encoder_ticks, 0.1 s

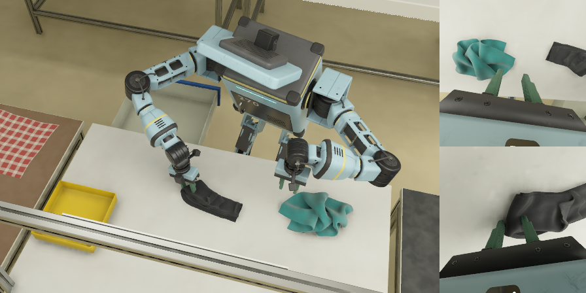R joints 116 34 -109 103 -89 61 65, 484 -115 837, 0 19 -98, -4 98 19, 36. L joints 114 58 -70 123 99 -105 74, 409 263 1032, 1 -1 -100, 14 -99 1, 40. Torso joints 415. Base. Camera 1327 488 2446, -54 -29 -79, -50 87 1
3373,2436,805,3216,1034,2748,2789,36,3342,2713,1253,3448,3177,849,2887,40,415,0,0,2048

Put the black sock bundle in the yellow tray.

3368,2438,809,3215,1038,2740,2784,24,3342,2712,1253,3448,3177,849,2887,40,415,0,0,2048
